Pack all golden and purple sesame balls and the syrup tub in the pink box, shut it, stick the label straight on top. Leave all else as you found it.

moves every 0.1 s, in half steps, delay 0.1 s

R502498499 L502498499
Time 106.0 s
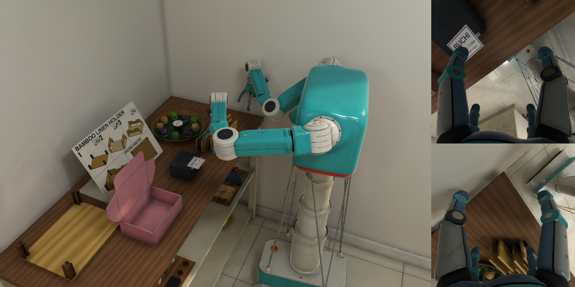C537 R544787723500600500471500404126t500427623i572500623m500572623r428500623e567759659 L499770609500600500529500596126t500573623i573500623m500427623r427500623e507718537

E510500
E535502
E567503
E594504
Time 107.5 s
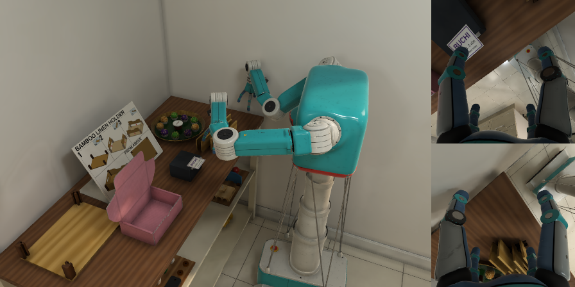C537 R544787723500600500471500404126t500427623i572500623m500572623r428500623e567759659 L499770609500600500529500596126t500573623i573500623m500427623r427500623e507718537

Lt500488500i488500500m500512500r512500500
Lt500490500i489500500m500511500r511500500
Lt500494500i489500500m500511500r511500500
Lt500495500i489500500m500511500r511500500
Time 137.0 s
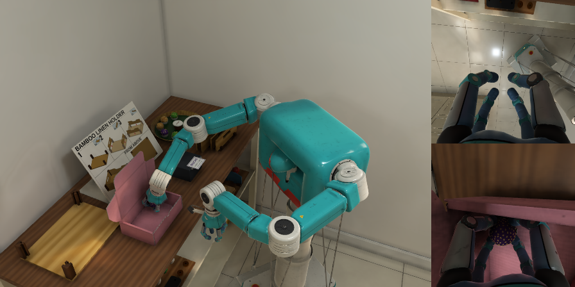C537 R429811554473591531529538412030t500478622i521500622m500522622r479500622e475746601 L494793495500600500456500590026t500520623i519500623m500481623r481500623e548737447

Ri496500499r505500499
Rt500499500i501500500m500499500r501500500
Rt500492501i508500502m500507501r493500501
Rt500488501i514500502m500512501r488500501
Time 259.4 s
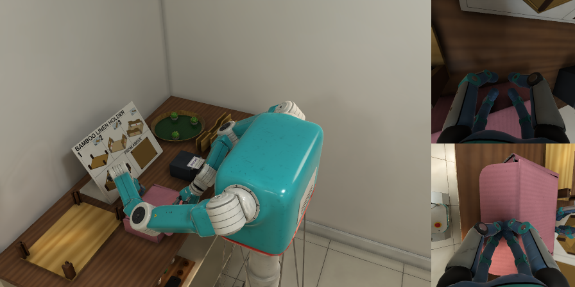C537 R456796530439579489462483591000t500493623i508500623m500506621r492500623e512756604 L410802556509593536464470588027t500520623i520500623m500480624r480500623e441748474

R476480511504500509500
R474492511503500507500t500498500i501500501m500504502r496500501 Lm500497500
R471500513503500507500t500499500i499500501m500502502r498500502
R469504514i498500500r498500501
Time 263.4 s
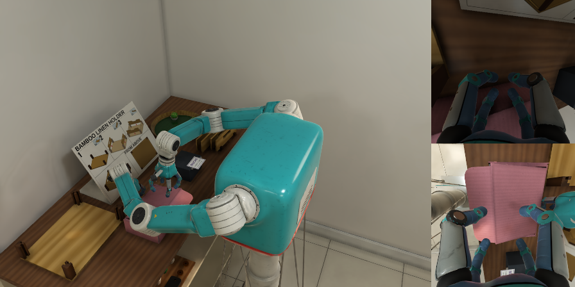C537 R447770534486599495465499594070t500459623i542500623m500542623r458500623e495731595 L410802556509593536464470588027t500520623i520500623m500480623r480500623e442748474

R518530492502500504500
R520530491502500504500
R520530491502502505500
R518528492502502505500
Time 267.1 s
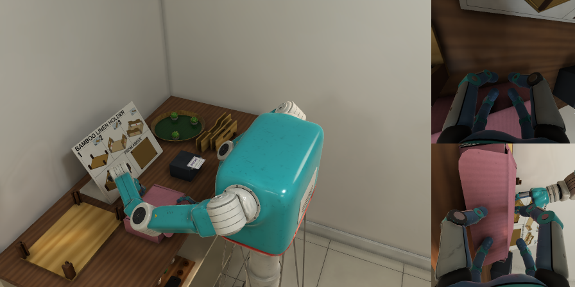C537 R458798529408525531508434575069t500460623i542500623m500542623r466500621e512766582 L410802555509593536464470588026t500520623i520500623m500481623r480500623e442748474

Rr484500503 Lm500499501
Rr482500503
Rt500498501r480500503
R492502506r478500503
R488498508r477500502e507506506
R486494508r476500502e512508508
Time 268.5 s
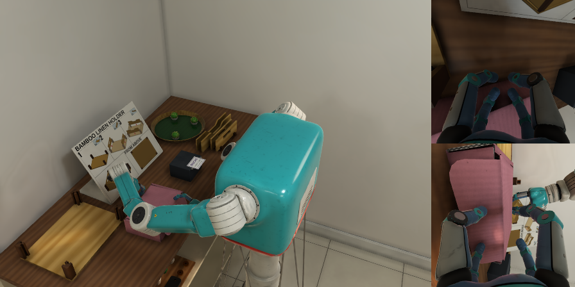C537 R455795530409526531507434575070t500458624i542500623m500542623r444500623e517770584 L410802556509593536464470588024t500520623i520500623m500483622r480500623e441748474

Rr512500501
Rr513500501 Lm500493501
Rr513500500
R496496502r512500500
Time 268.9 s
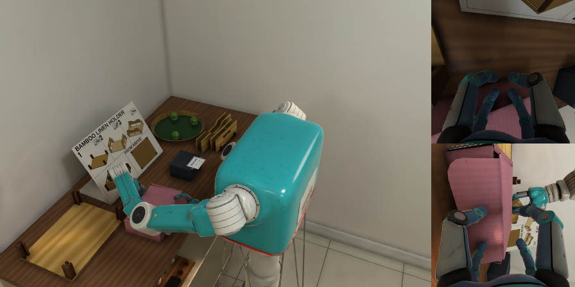C537 R455795530409526532507434575070t500458624i542500623m500542623r451500623e517770584 L410802556509593536464470588025t500520623i520500623m500482623r480500623e441747474

R494498507503498501500r510500500 Lm500493502
R493498510r507500500e509504511
R490492511503498501500e512508512
R490488511r502500500e509506511
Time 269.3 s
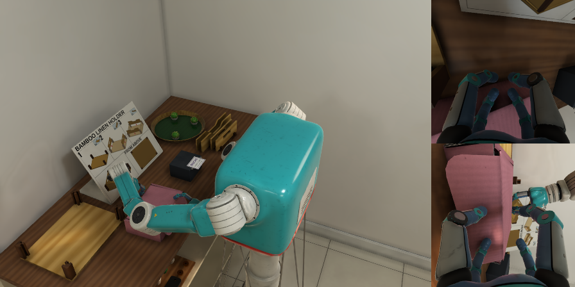C537 R455795531409526531507433574070t500458624i542500623m500542623r461500623e517770585 L410802556509593536464470588026t500520623i520500623m500481623r480500623e441747475

R489484509t500501499e502500510
R488482508501500502500r499500501
R487482506502500499500r497500501
R487482506499500498500t500502500r496500501
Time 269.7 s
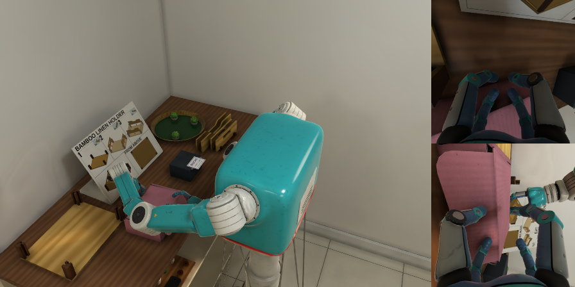C537 R454793532408526530505433574071t500458623i542500623m500542623r464500622e519771587 L410802556509593536465470588026t500520623i520500623m500480623r480500623e441747475

R487482506498500496500r495500501
R487484506498500496500r495500501
R491490504r495500501
R496494502t500499501r495500501
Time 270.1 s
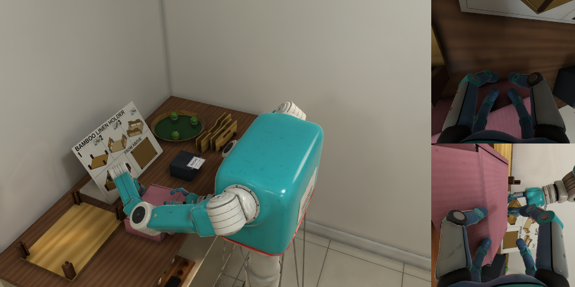C537 R452790533409530530503434575069t500460623i542500623m500542623r462500623e518770588 L410802556509593536465470588026t500520623i520500623m500480623r480500623e441747474

Rr494500501
hold
Rt500498500r494500501
R499498503
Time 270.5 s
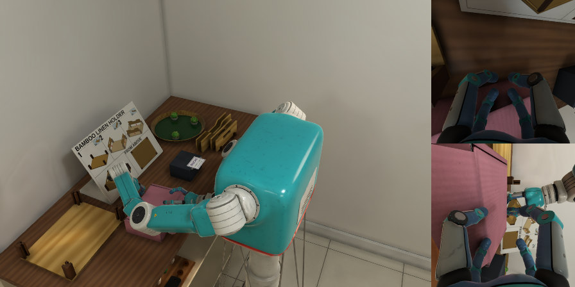C537 R452789533409530530503434575068t500460623i542500623m500542623r461500623e517770588 L410802556509593536464470588027t500520623i520500623m500480623r480500623e441747474

R499496507496494495500r493500501
R498494514491488489500t500498500 Lm500495501
R495492522486482484500t500499500
R492492526483478481500r493500501e505474566 Lm500496501
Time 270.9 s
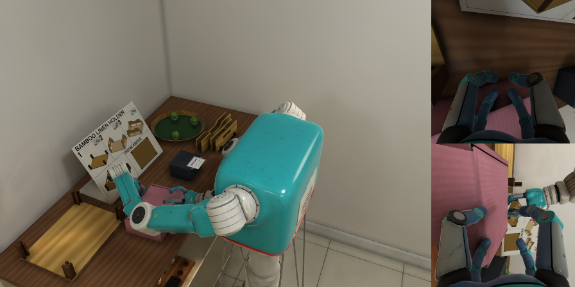C537 R452789534410535525497437577070t500458623i542500623m500542623r460500623e518769591 L410801556509593536464470588028t500520623i520500623m500479624r480500623e441747474

R486490524480480476500e502468563
R484490523481484471500t500501500e499470551 Lm500497501
R482490519480486470500r493500500e497470543
R483490516480488470500e493470534 Lm500498500
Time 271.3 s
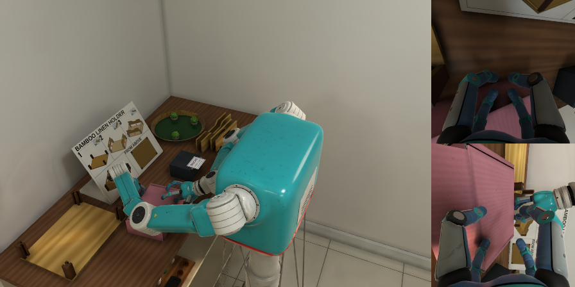C537 R449788539415552507476450583070t500458623i542500623m500542623r458500624e519763603 L410802556509593536464470588028t500520623i520500623m500478624r480500623e441748474

R485486511481492467500r497500500e488470523 Lm500499500
R489482505483496466500r502500500e481470511 Lm500500499
R491478500486498464500r504500500 Lm500501500
R494476496488500464500 Lm500501500
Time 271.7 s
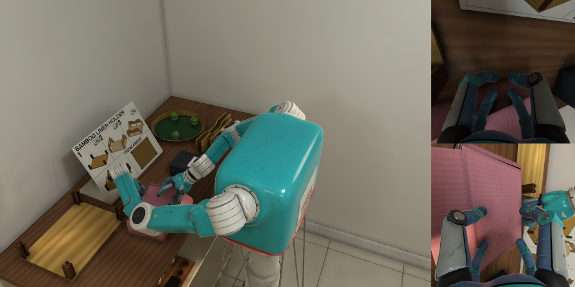C537 R446786541430572494461469587070t500459623i542500623m500542623r454500624e516757608 L410802556509593536464470588029t500520623i520500623m500478624r480500623e442748474

R499476492487500462500r503500500 Lm500501500
R502478490487500462500
R515478485490502463500 Lm500501500
R529480481492502462500
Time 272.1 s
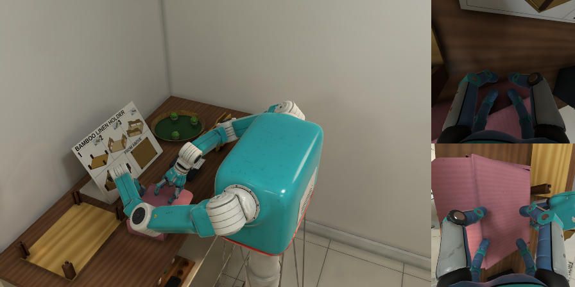C537 R446782540453587487455489589070t500459623i542500623m500542623r458500624e510752606 L410802556509593536464470588028t500520623i520500623m500479624r480500623e442748474

R536482477493500466500 Lm500501500
R539486478495500469500
R542492477496502476500e492496486
R548496474496502482500
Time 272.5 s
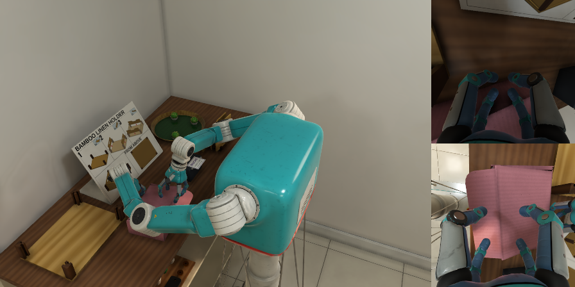C537 R453779535476595483455505589070t500459623i542500623m500542623r458500624e506749602 L410802556509593536464470588027t500520623i520500623m500480624r480500623e442748474

R550500475498500486500
R551504477499500487500
R552508479499500492500
R551512482499500494500
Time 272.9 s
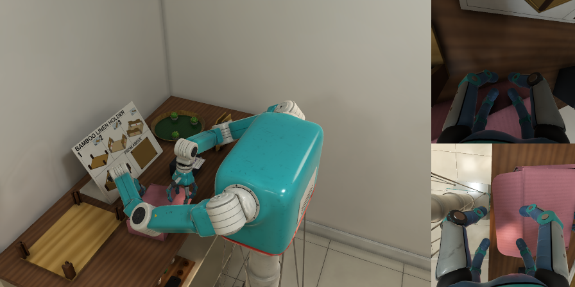C537 R463780530487597481457512589070t500459623i542500623m500542623r458500624e506751600 L410802556509593536464470588027t500520623i520500623m500480624r480500623e442748474

R549516482498500495500
R546522481
R537532485499500498500
R526542490
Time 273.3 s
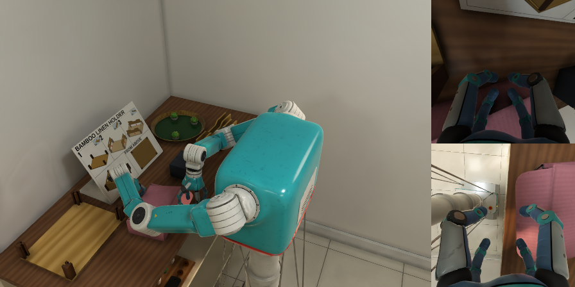C537 R474784527491597480458515589070t500459623i542500623m500542623r458500624e509756599 L410802556509593536464470588027t500520623i520500623m500480624r480500623e442748474

R514546496
R504540500
R500522500
R502506499
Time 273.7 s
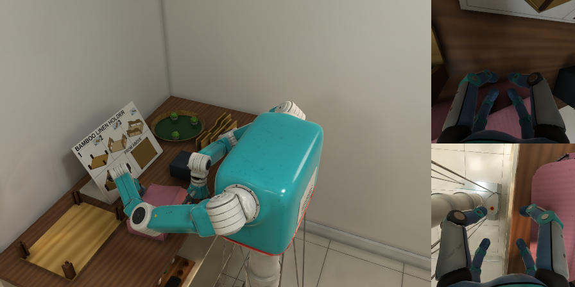C537 R477793525491597479458515589070t500459623i542500623m500542623r458500624e514761599 L410802556509593536464470588027t500520623i520500623m500480624r480500623e442748474

hold
hold
R503506501501498502500
R504516505501496502500
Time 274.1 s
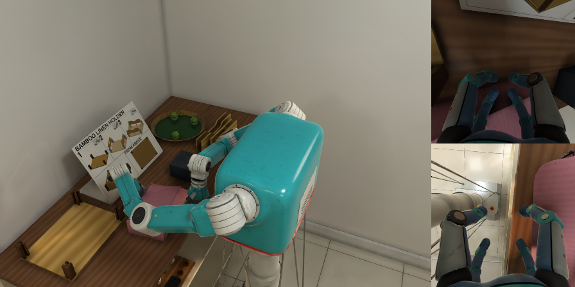C537 R477794525491597479457515589070t500459623i542500623m500542623r458500624e514761599 L410802556509593536464470588027t500520623i520500623m500480624r480500623e442748474

R501520506501496502500
R495518509501496502500
R486508508
R481498506
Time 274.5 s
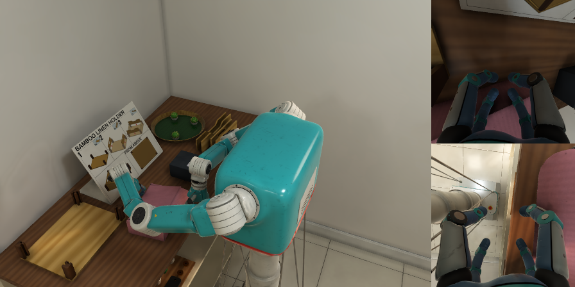C537 R476799527490597480454514588070t500459623i542500623m500542623r458500624e516762600 L410802556509593536464470588027t500520623i520500623m500480624r480500623e442748474

R476492506
R476490506m500501500
R476488506m500502500
R476486506e486484502 Lm500499500
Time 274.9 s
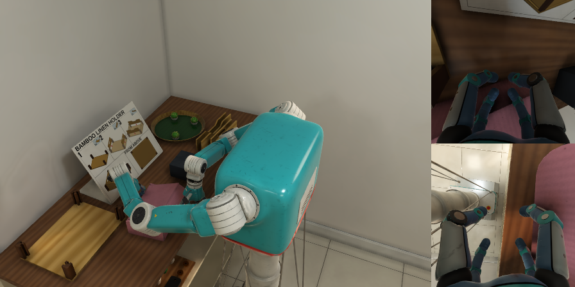C537 R472798529491597480455514588068t500459623i542500623m500540623r458500624e514761600 L410802556509593536464470588026t500520623i520500623m500481623r480500623e442748474

R475486507m500503500
R477488508m500504500
R485492505
R494494501m500505500 Lm500498500
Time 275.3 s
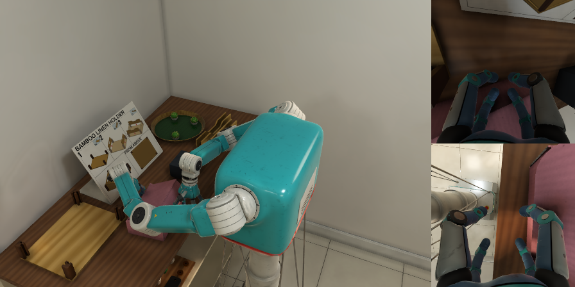C537 R467796530490597480455514588068t500459623i542500623m500539623r458500624e512758600 L410802556509593536464470588025t500520623i520500623m500481623r480500623e441748474

hold
Rm500505500
R498496501
R489492505500498500500 Lm500497501
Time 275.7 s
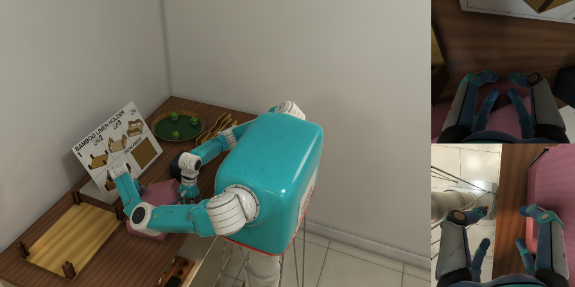C537 R467796530490597480455514588069t500459623i542500623m500541623r458500624e512758600 L410802556509593536464470588025t500520623i520500623m500482622r480500623e441748474

R477488508m500505500
R472486510 Lm500496501
R472486510501498502500
R472490510502498504500
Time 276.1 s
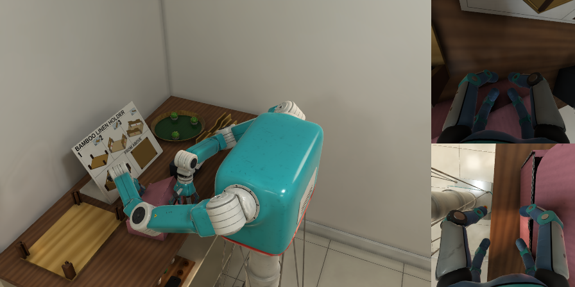C537 R463794532491598480454514588070t500459623i542500623m500541623r458500624e510756600 L410802556509593536464470588026t500520623i520500623m500481623r481500623e441748474

R471494509500498504500
R471496509501498506500
R472498510503500507500 Lm500497501
R472500510504500509500
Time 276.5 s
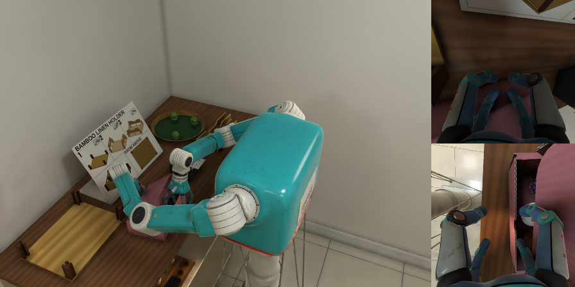C537 R457793533487597480453511587070t500459623i542500623m500542623r458500624e508754600 L410802556509593536464470588026t500520623i520500623m500480623r481500623e441748474

R474500510503500512500m500503500 Lm500497501
R481498506 Lr499500500
R491498504502500504500m500501500
R508494499501500497500
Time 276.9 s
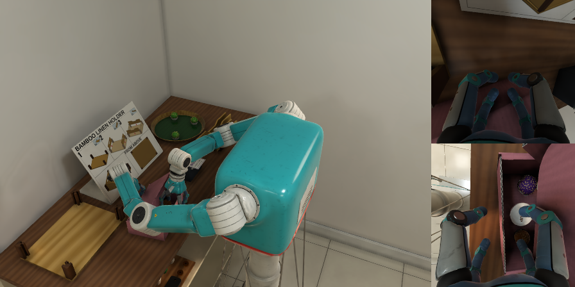C537 R452793535482597482452507587072t500459623i541500624m500544623r458500624e508753600 L410802556509593536464470588026t500520623i520500623m500480623r481500623e441748474

R524490494498502490500i501500499m500499500
R531484491494502487500
R533480490497500488500
R530476489498498490500
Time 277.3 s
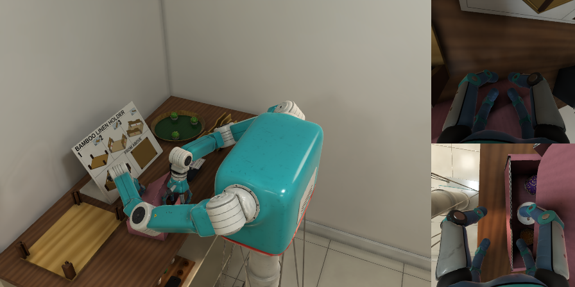C537 R457792534487597480453512588071t500459623i542500623m500543623r458500624e508754600 L410802556509593536464470588027t500520623i520500623m500480623r481500623e441748474

R526470490498498490500m500500499
R523468492496500491500i500500501
R521466493497500493500e492486501
R517466494499500494500m500500501 Lr498500501
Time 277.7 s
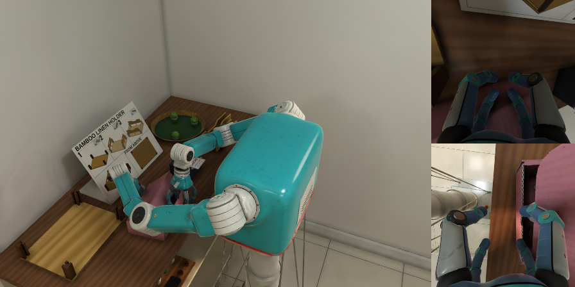C537 R462787532493597479454516587070t500459623i542500623m500542623r458500624e508753600 L410802556509593536464470588027t500520623i520500623m500480623r481500623e441748474

R515464495500500496500i499500500 Lm500498500
R515464493m500501501 Lm500499500
R515462493e488476508
R521458493501498502500e485464515
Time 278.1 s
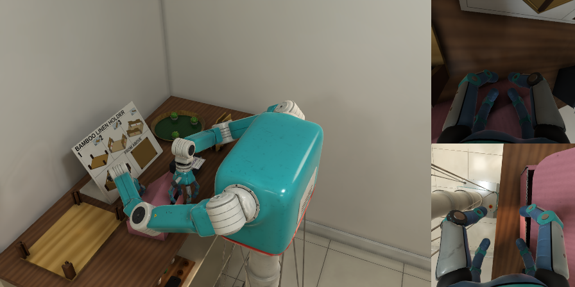C537 R465779531496597478455518587070t500459623i542500623m500542624r458500624e506750600 L410802556509593536464470588027t500520623i520500623m500480623r480500623e442748474

R525452493502500505500e485464515 Lr499500500
R523442492501500508500m500500499e483452516
R512436497502500510500e481442515
R488442503505500511500
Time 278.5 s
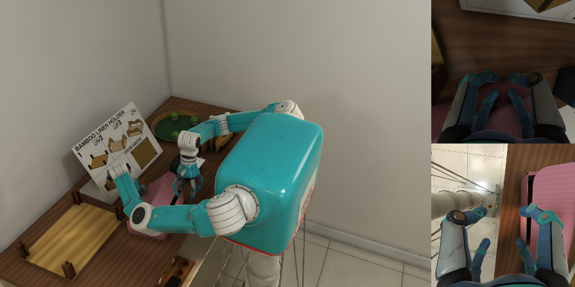C537 R469768530492597479454515587070t500459623i542500623m500542623r458500624e502742603 L410802556509593536464470588027t500520623i520500623m500480623r480500623e441748474

R467452508505500511500
R450466516505500511500 Lm500500501
R441480520505500511500
R440494522510500513500
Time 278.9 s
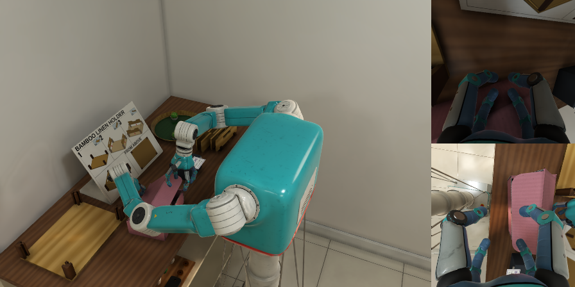C537 R461760532484597483453508588070t500459623i542500623m500542623r458500624e499732604 L410802556509593536464470588027t500520623i520500623m500479624r480500623e441748474

R442504522515502515500 Lm500501499
R445508520517502514500
R455510518514502511500
R474504510508502507500
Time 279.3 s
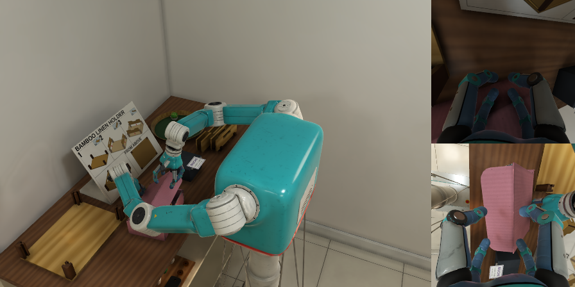C537 R448761537475596493454494588070t500459623i542500623m500542623r458500624e497728602 L410802556509593536464470588026t500520623i520500623m500480623r480500623e441748474

hold
R502498499501500502500
Lr500500501
R504500498
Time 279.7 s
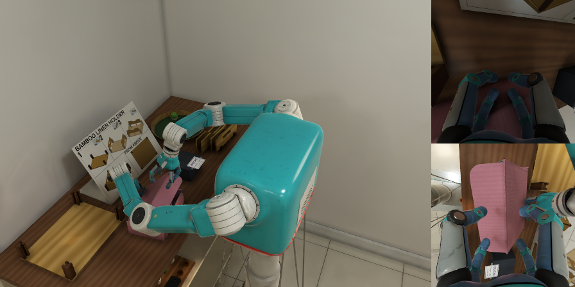C537 R446762538472596496454491588070t500459623i542500623m500542623r458500624e496727602 L410802556509593536464470588026t500520623i520500623m500480623r480500623e442748474

R504510498502498504500
R505522498504498509500
R508526499507498510500 Lr500500499
R508526499507498510500
